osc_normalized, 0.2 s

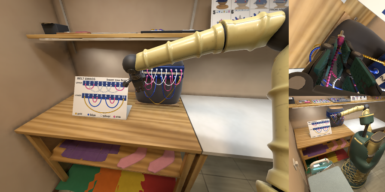R 737 -81 1027, 59 -21 -78, 80 14 58, 12. Head -9 28. Camera 140 -15 1290, 87 -14 -47, -16 -99 0

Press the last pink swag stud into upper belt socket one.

[0.001, 0.039, 0.132, 0.337, -0.005, -0.423, 1.00, 0.000, 0.000]
